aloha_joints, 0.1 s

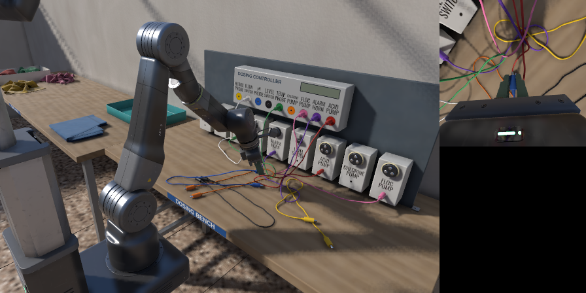R joints -2 27 103 -23 32 66, 545 -89 69, 33 -19 -93, -71 -70 -10, 13. Torso joints 395. Base. Camera -241 -637 615, 65 63 -43, 70 -71 1
[-0.036, 0.476, 1.805, -0.393, 0.561, 1.149, 0.12, 0.395, 0.000, 0.000, 0.000]

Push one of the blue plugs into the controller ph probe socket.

[-0.065, 0.393, 1.703, -0.345, 0.728, 0.993, 0.00, 0.395, 0.000, 0.000, 0.000]
